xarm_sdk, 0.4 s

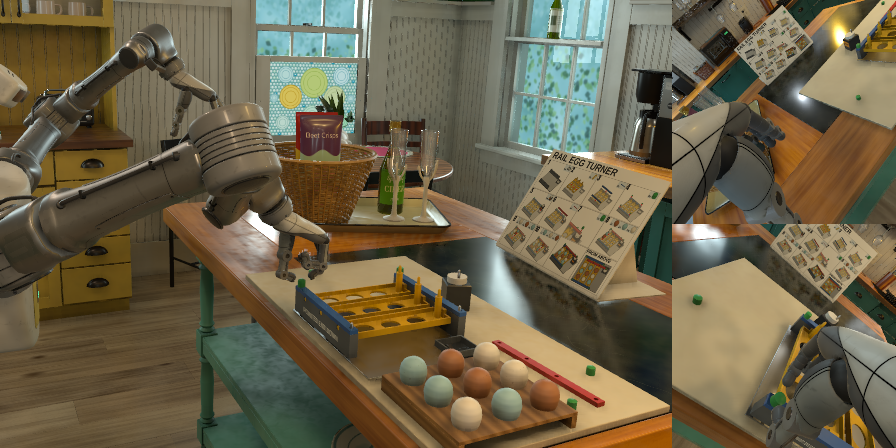R 599 -139 86, 0 0 -100, 100 0 0, 14, tips 16 29 123, 18 72 124, 7 47 80, -11 44 71. L 543 360 296, 0 0 -100, -94 34 0, 104, tips 9 10 133, 25 -112 135, 6 -113 135, -11 -113 131. Base. Camera 55 -1334 561, 44 86 -27, 89 -44 4
right.set_servo_cartesian([599.5, -139.4, 85.9, -179.9, 0.2, 90.1])
right.set_gripper_position(114)
right.move_thumb(16.1, 29.3, 122.5)
right.move_index(17.9, 72.1, 124.1)
right.move_middle(6.8, 46.8, 80.1)
right.move_ring(-10.7, 43.8, 71.2)
left.set_servo_cartesian([543.3, 360.0, 295.6, -180.0, -0.2, -109.7])
left.set_gripper_position(850)
left.move_thumb(8.8, 10.0, 133.1)
left.move_index(24.9, -112.4, 134.9)
left.move_middle(6.5, -112.6, 135.3)
left.move_ring(-11.3, -113.2, 131.3)
base.move(0.0, 0.0, 0.0)

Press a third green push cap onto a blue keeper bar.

right.set_servo_cartesian([629.3, -85.8, 104.6, -179.9, 0.3, 90.0])
right.set_gripper_position(115)
right.move_thumb(16.4, 29.5, 121.9)
right.move_index(17.9, 71.9, 124.1)
right.move_middle(6.8, 46.7, 80.1)
right.move_ring(-10.7, 44.1, 70.5)
left.set_servo_cartesian([542.8, 360.3, 295.6, -180.0, -0.2, -109.7])
